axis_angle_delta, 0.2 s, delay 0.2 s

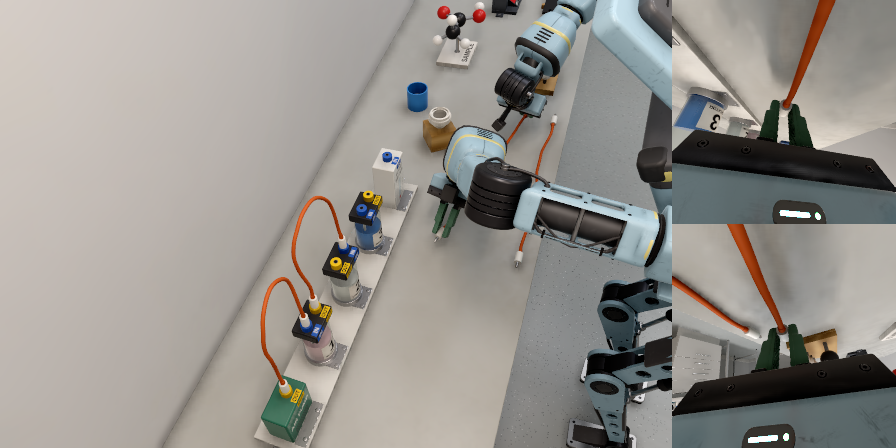R 441 -353 46, -11 -58 -80, 98 -20 1, 14. L 532 110 49, 14 59 -79, -98 20 -2, 14. Base. Camera 292 926 1103, 35 -55 -76, -91 -41 -12

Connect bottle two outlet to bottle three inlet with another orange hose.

right position: 2.2 4.4 6.2; rotation: 0.78 -0.62 0.03 16.1; gripper: 0.0
left position: 0.7 3.8 6.2; rotation: -0.95 -0.23 0.19 16.2; gripper: 0.0
base: 0.0 0.0 0.0
